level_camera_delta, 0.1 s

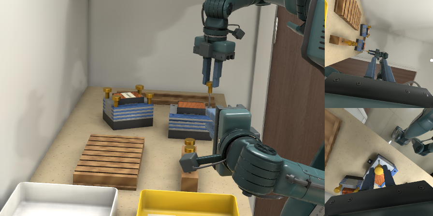R 156 409 1464, -2 100 0, 72 1 -70, 24. L 108 333 930, -23 -1 97, -1 -100 -1, 17. Base. Camera 553, 2 32 95, 100 -5 0

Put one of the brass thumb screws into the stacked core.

R500509500500500500491 L500500500 B500500500
